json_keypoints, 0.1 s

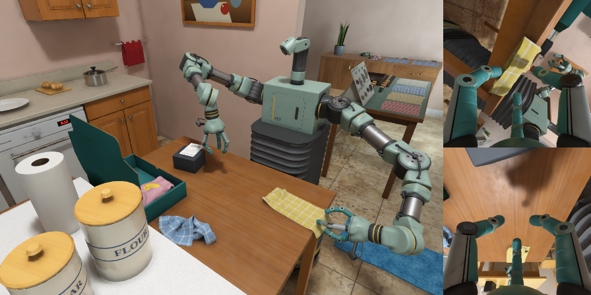R 438 -160 132, 1 18 -98, -86 50 8, 49, tips 0 -33 147, 28 16 146, -28 16 146. L 455 342 9, -10 -93 -34, 84 -27 47, 61, tips 0 38 147, 33 -19 147, -33 -19 147. Base. Camera 1215 463 710, -69 -53 -50, -61 80 -1
{"right": {"points": [437.5, -181.2, 250.0, 468.4, -177.2, 129.0, 408.6, -142.5, 134.8], "thumb": [0.0, -33.0, 146.6], "index": [28.4, 16.3, 146.5], "middle": [-28.1, 16.0, 146.3]}, "left": {"points": [467.6, 454.6, 49.7, 488.9, 331.7, 27.9, 421.2, 353.1, -10.0], "thumb": [0.0, 38.2, 146.5], "index": [33.0, -19.3, 146.7], "middle": [-33.2, -19.2, 146.8]}, "base": [0.0, 0.0, 0.000]}

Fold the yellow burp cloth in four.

{"right": {"points": [437.4, -181.5, 249.9, 468.4, -177.5, 128.9, 408.3, -142.7, 134.7], "thumb": [0.0, -33.3, 146.7], "index": [28.1, 16.6, 146.6], "middle": [-28.4, 16.2, 146.3]}, "left": {"points": [467.6, 457.8, 43.6, 496.7, 331.9, 30.9, 413.2, 356.5, -16.6], "thumb": [0.0, 48.1, 146.5], "index": [41.9, -24.3, 146.7], "middle": [-41.2, -24.2, 146.8]}, "base": [0.1, 0.0, 0.000]}
